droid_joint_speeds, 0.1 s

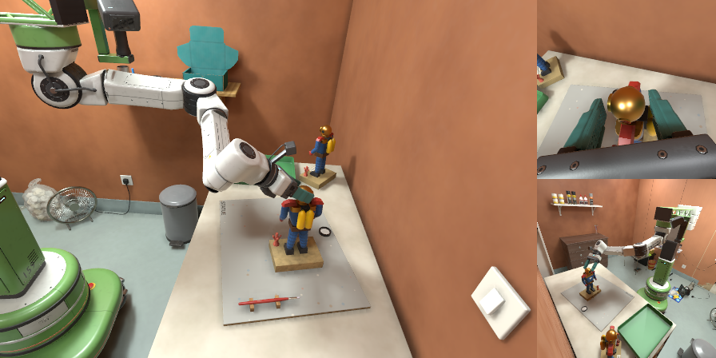R joints -8 87 106 91 146 92 -111, 986 -242 268, 77 28 -57, 34 -94 1, 58. Torso joints 506. Base. Camera 808 -863 699, 12 84 -53, 99 -10 6

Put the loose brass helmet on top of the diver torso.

[0.04, 0.31, 0.14, 0.41, -0.33, 0.19, -0.35, 0.38, 0.032, 0.000, 0.000, 0.00]
